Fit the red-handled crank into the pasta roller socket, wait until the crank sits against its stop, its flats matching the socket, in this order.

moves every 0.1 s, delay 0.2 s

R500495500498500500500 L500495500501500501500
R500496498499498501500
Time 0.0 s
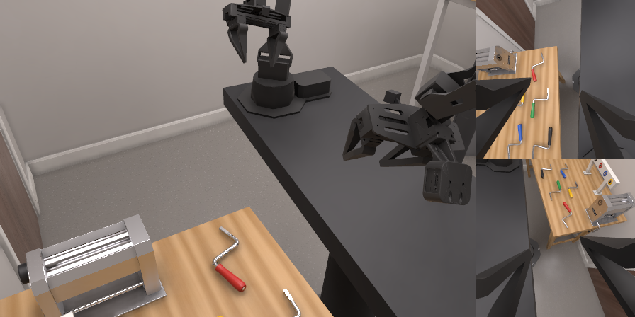C538 R510593457496576435413465465066 L546594374462585536592533520066

R499499494499496503497
R497505487501491506500
R496512477503486510493
R494520466506479514500
R493527457508473518494
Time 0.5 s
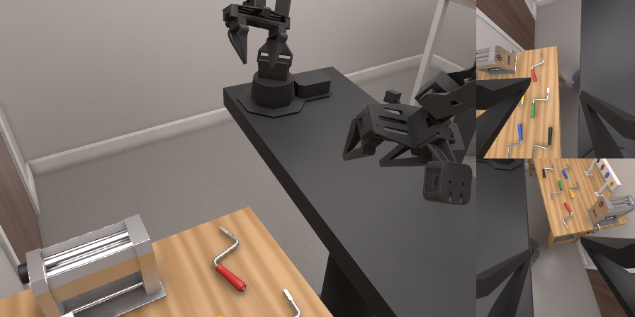C538 R510595455497577436417463459066 L546594374462585536592533520066

R491534450510468522500
R490538447511465524496
R489541445512463525500
R489541444512463525496
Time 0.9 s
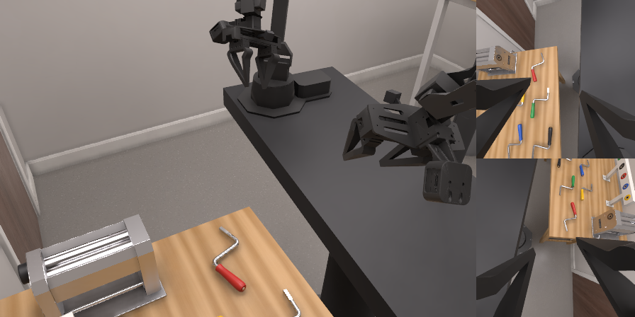C538 R508605443499583444442454433051 L546594374462585537592533520066

R489541443512463525500
R490540444512463525496
R490540445512463525500
R490540445512462525497
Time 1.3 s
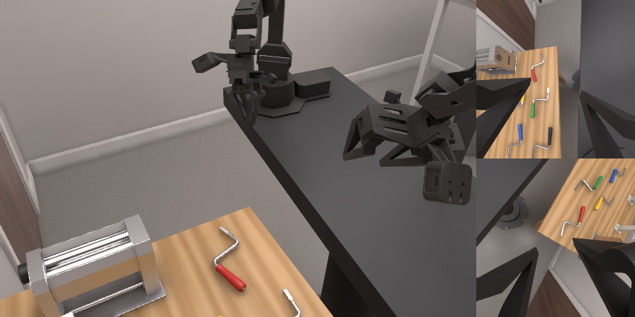C538 R504619427496590456487456411043 L546594374462585537592533520066

R490540445512463525500
R490538446512464524497
R491534450511467522500
R492528455509471520500
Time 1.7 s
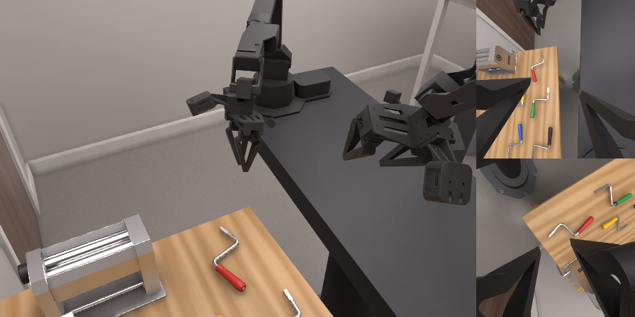C538 R501634411487593466535472411037 L546594374462585537592533520066

R493520464506478516500
R495511472504484511500
R497503481501490507500
R498497488
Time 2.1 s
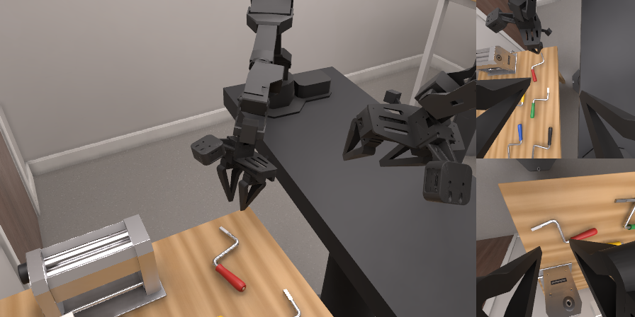C538 R498645398478593472565492424037 L546594374462585537592533520066

hold
hold
R500492495498499501500
R500494493
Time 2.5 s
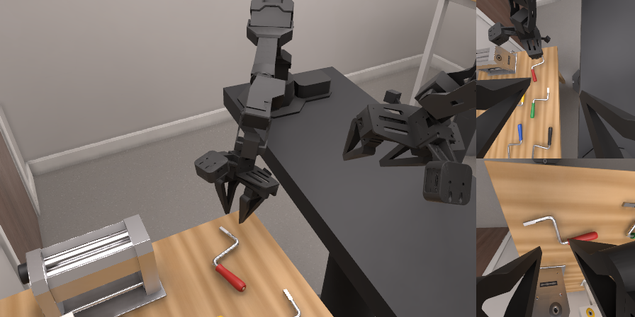C538 R497647396476593472569496428037 L546594374462585537592533520066

R499499491497499502495
R497507488496500502500
R496514486496500503496
R495521484496500503500
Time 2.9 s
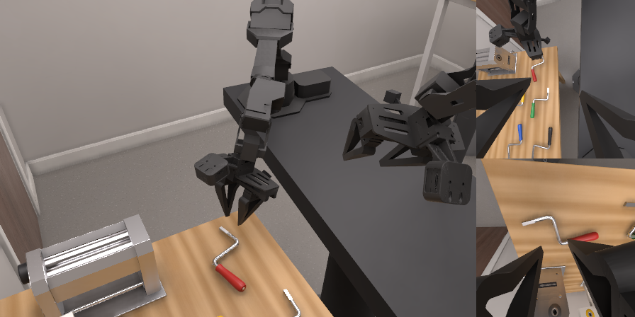C538 R497649395475593472569497428032 L546594374462585537592533520066

R495523483496500503500
R495521484496500503500
R494517485
R493512487
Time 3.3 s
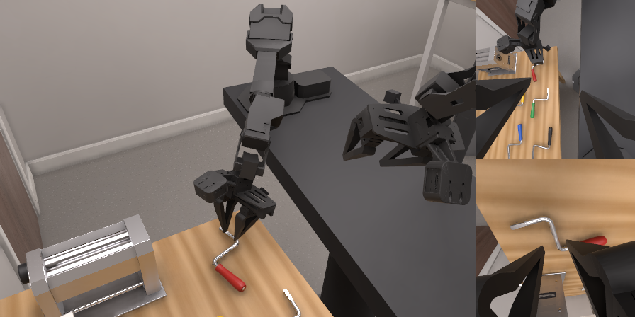C538 R495659391473592471569497428030 L546594374462585537592533520066

R492507489
R492503490
R493499491
hold
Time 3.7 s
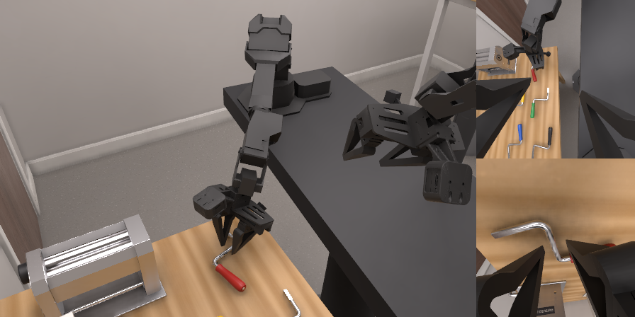C538 R494665389472592471569498428030 L546594374462585537592533520066

R496493494497500501470
hold
hold
hold
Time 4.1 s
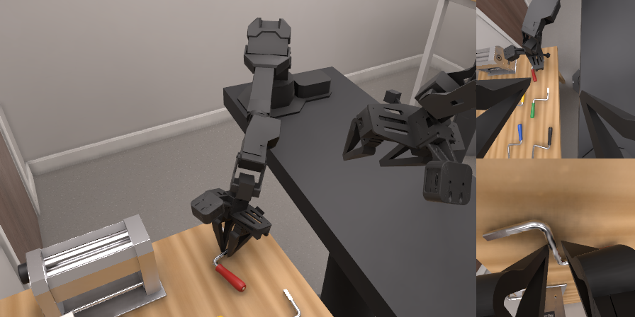C538 R493666389472591470569498428008 L546594374462585537592533520066

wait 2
R497483495497500501500
R497474495496500501500
R497462494494499501500
R497450494492496502500
R495440493488492502500
R494433492483488503500
R492433491479483504500
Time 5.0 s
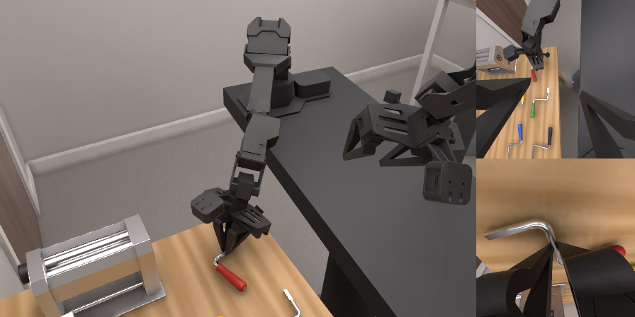C538 R493663389473591469572498431008 L546594374462585537592533520066

R492437490476479505500
R491440490473476506500
R491443491472475506500
R489445492473476506500
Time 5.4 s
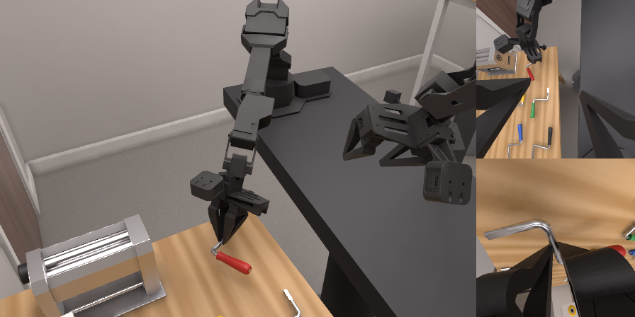C538 R492654387479583448586490450008 L546594374462585537592533520066

R488447493474479506500
R487451494476481505500
R487456496478483503500
R488460497480483502500
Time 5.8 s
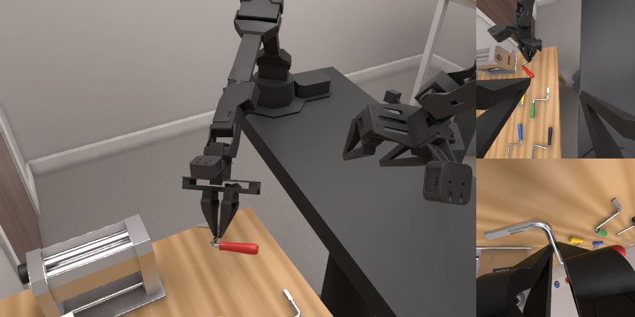C538 R490648385493569428597488480008 L546594374462585537592533520066

R489464496480482501500
R491468493479478501500
R492470492477476500500
R491473491477475500500
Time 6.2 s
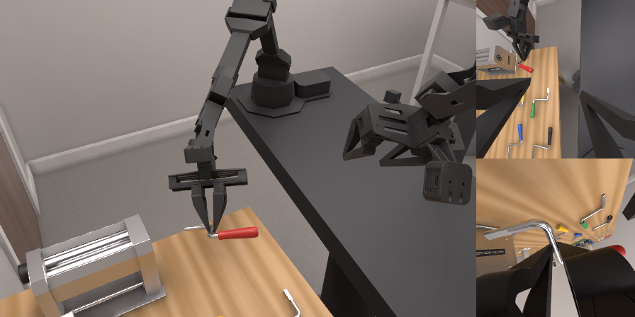C538 R487643385510555417599491505008 L546594374462585537592533520066

R489472490478477500500
R488471489480480501500
R487474490484484501500
R487478491488489501500
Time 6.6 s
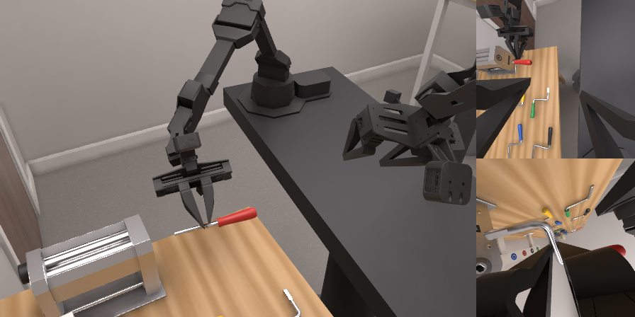C538 R485638382532538413594496533008 L546594374462585537592533520066

R489482493492493501500
R491485494
hold
R495487497
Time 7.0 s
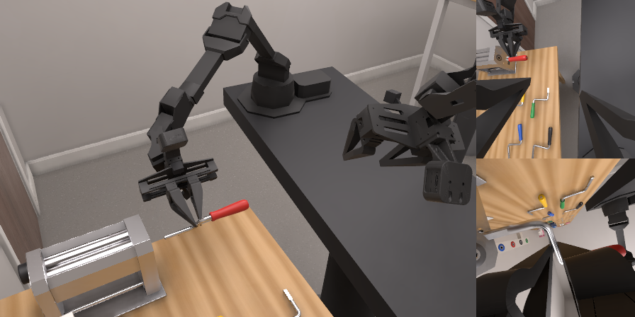C538 R483636381541531414590499543008 L546594374462585537592533520066

hold
hold
R496484497496501500500
R495481496
R493478494495500499500
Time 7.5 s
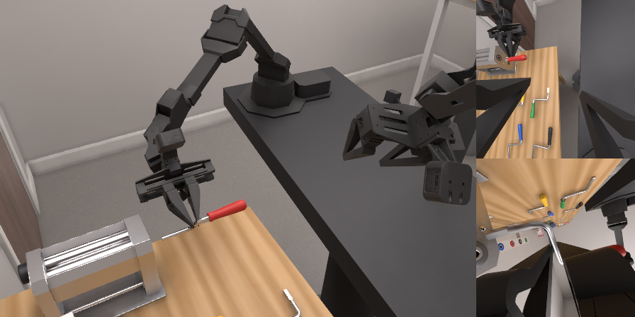C538 R482636380541531414590499543008 L546594374462585537592533520066

R491475493494500499500
R489477493
R489481494
R489484494
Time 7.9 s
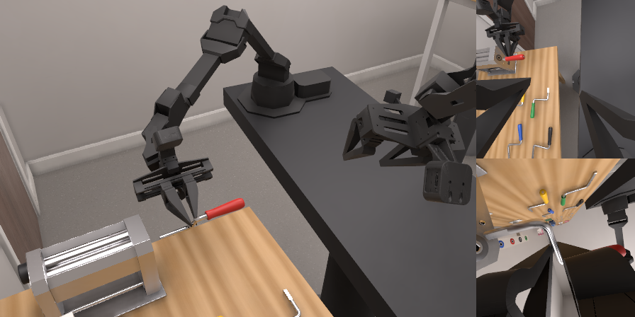C538 R481634379542528414590499543008 L546594374462585537592533520066

R491486495497500501500
hold
hold
hold
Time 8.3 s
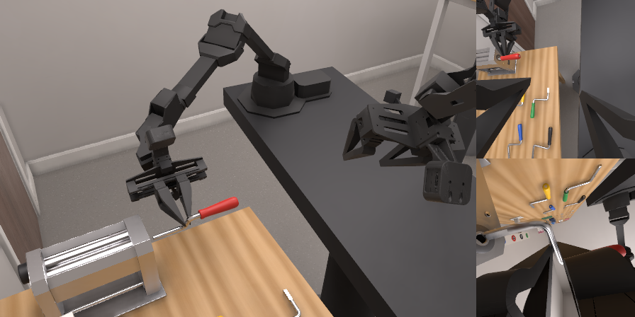C538 R478633378542527413590499543008 L546594374462585537592533520066

hold
R495486498
R494486498
R492486498497500501500
R492486498
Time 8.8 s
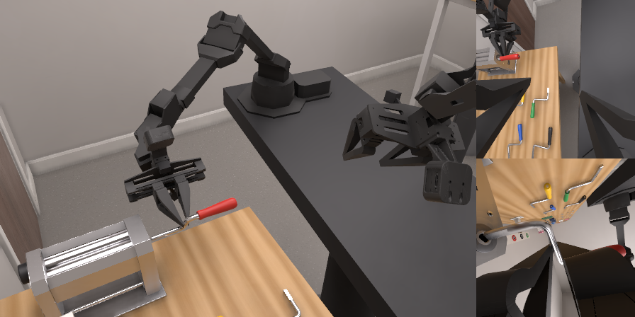C538 R478633378542527413590500543008 L546594374462585537592533520066

R492486496
R491486495
R490486495
R488486496497501503500
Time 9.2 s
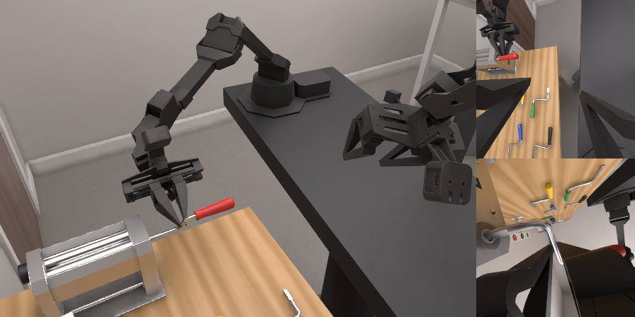C538 R477633377542527414590499544008 L546594374462585537592533520066

hold
hold
R487484500
hold
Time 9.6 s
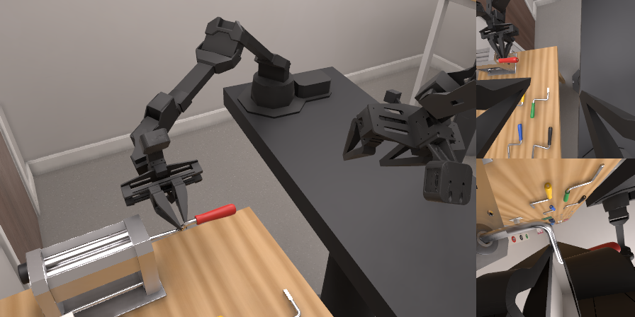C538 R477633376543528414589498545008 L546594374462585537592533520066

R488482501
R492474502494502503500
R497466503493502504500
R502464506
R506462508
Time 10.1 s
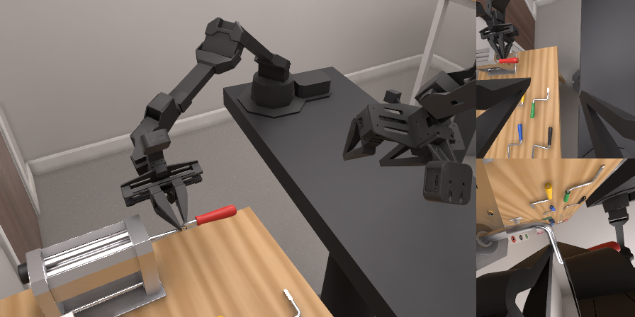C538 R477633376543527414589500545008 L546594374462585537592533520066

R508461508
R508461505
R503469501495500502500
R497478498497500501500
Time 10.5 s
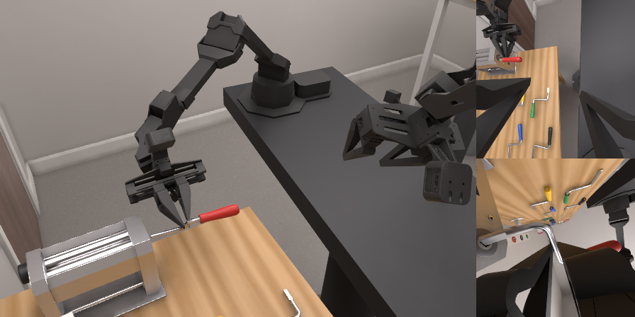C538 R479634378542528414590500544008 L546594374462585536592533520066

R494480498
R493481497
R493484498
hold
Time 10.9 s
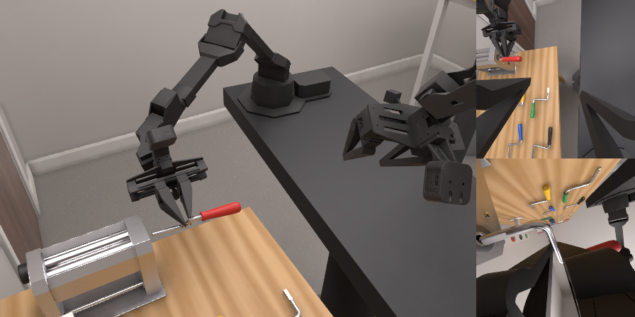C538 R478632378542528414590501544008 L546594374462585537592533520066

hold
hold
R500486499497499498500
R503486499497497496500
R504486500496495494500
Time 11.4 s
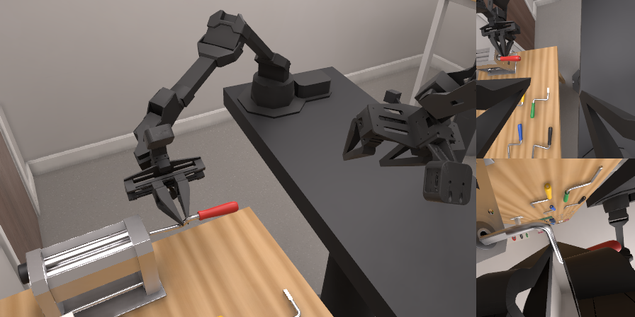C538 R478632378542528414590501544008 L546594374462585536592533520066

R503486500496494494500
R499486499497496495500
R495486497
R493486496
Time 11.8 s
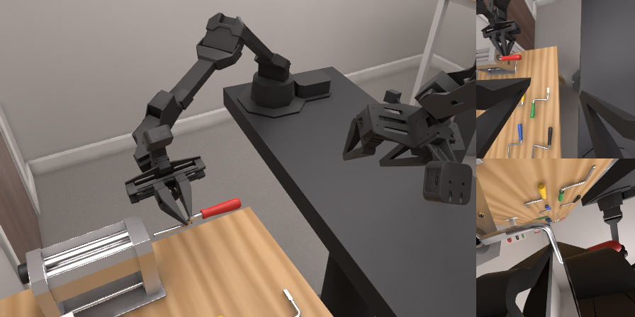C538 R480632379548525416587496549008 L546594374462585536592533520066

R493487496
R494487497497500501500
hold
hold
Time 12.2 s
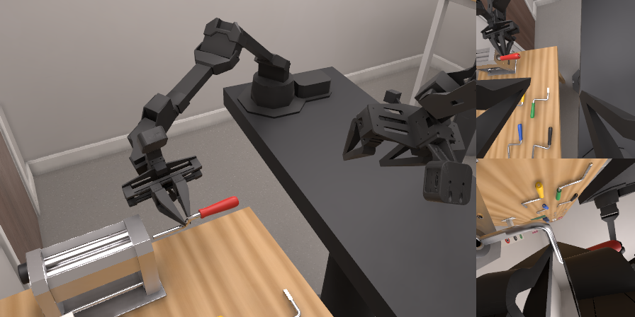C538 R478632378549524416587494549008 L546594374462585536592533520066

hold
R497487499
R495487498497499501500
R494487497
R493487497497500501500
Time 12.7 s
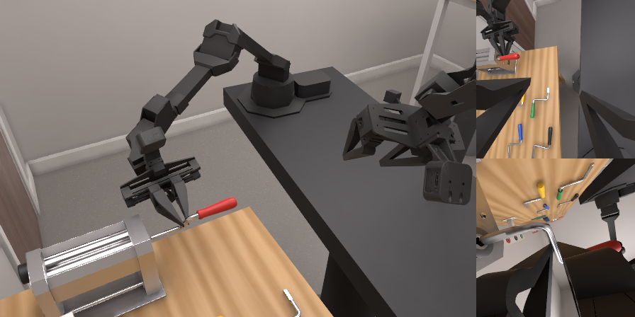C538 R478632378549524416587494550008 L546594374462585536592533520066

R493487496
R492487496
R491487496
R491487497
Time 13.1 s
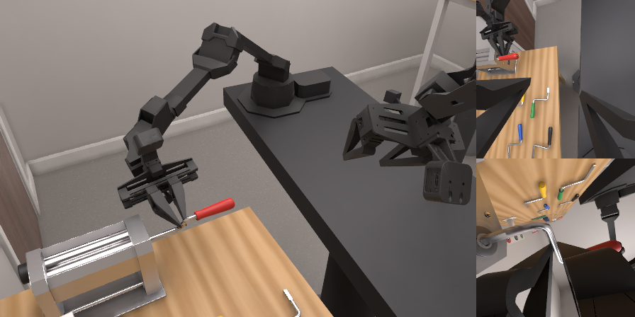C538 R477633377550524417586494550008 L546594374462585536592533520066

hold
hold
R494488499
R494488499497501501500
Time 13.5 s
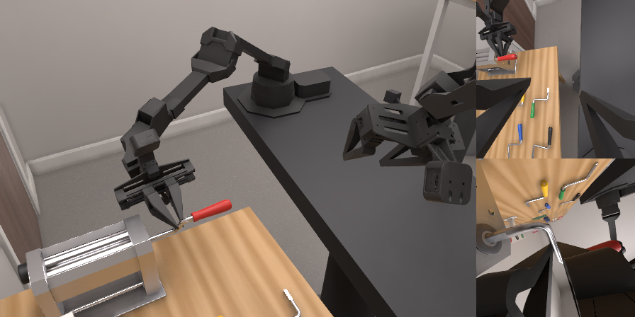C538 R475632376550524417586494550008 L546594374462585536592533520066

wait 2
R490491501498502501500
R485494502498503501500
R479497503499504501500
R473499504499505500500
R468500505500506500500
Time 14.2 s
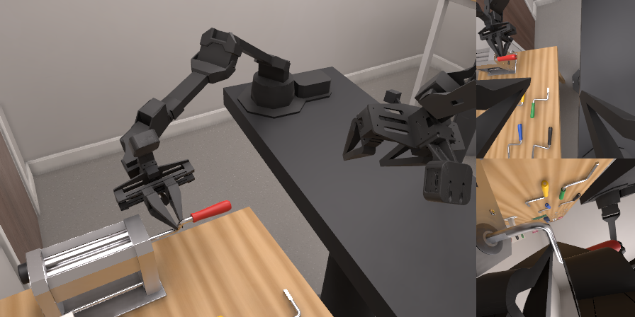C538 R475633376550523417586495550008 L546594374462585536592533520066

R464501506
R465502506501506500500
R464503506
R464503506
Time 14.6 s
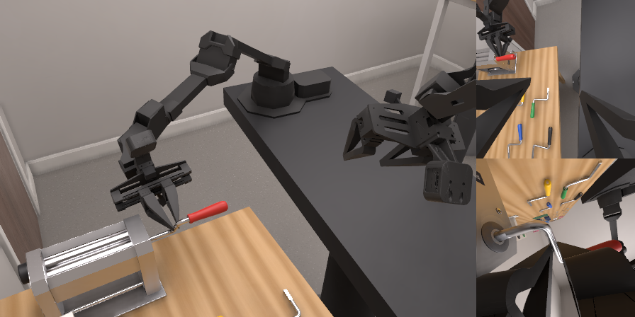C538 R473633376550523416587495550008 L546594374462585536592533520066

R463504506
R464504506
R464504506
R464504506500506502500
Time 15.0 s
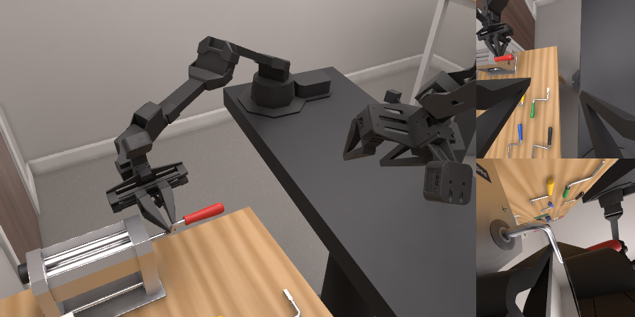C538 R472633375550523416586494550008 L546594374462585536592533520066

hold
hold
R481492503498504503500
R496483498497501503511
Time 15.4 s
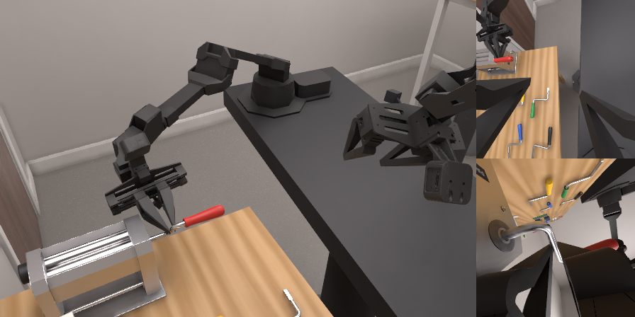C538 R472633374551522417586493551008 L546594374462585536592533520066

R499481498496501502500
R499480497
hold
R496480499
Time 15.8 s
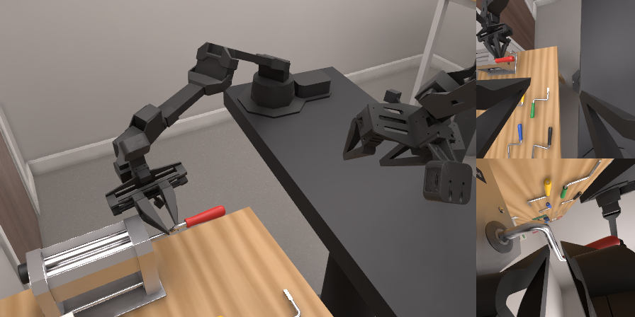C538 R473633374551523417586492551017 L546594374462585537592533520066

R494474502495501504500
R491469507494501504500
R487466514
R482464521495501504511
R479458528
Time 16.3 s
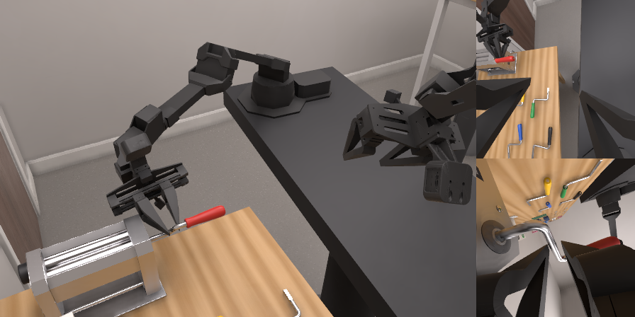C538 R473633374552522417585494552019 L546594374462585537592533520066

R475453534494503504530
R473446541
R464441546492506507515
R466440544
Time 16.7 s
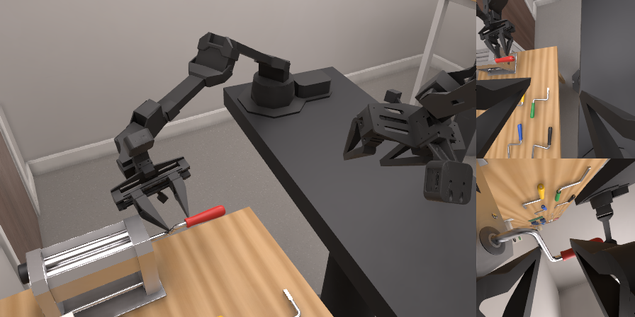C538 R476632380556523420583489555054 L545594373462585537592533520066

R479447533
R497456518
hold
R502466505
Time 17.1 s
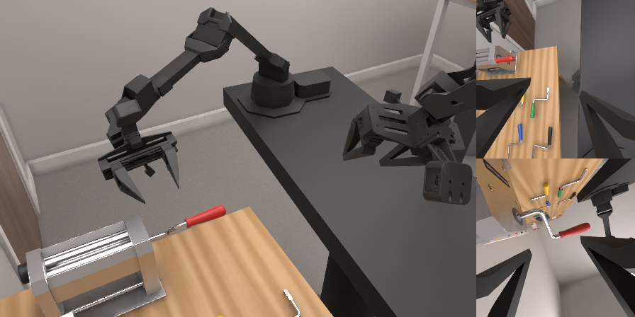C538 R466624391550523417586494550066 L546594374462585537592533520066

hold
R501468502495500503467
R502469500495502504500
R504471498495505505460
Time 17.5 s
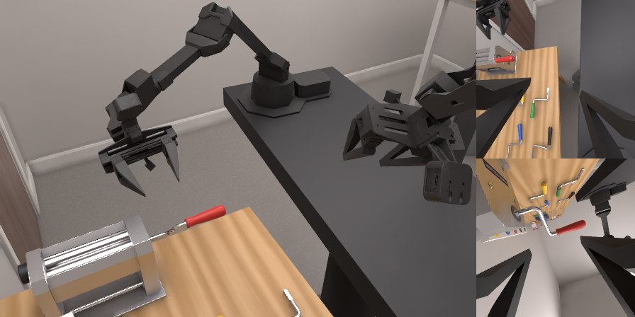C538 R466624392551523417586494551063 L546594374462585537592533520066

R507474494495509508467
R512477492496513510500
R514480490496517512500
R515482490496519512500
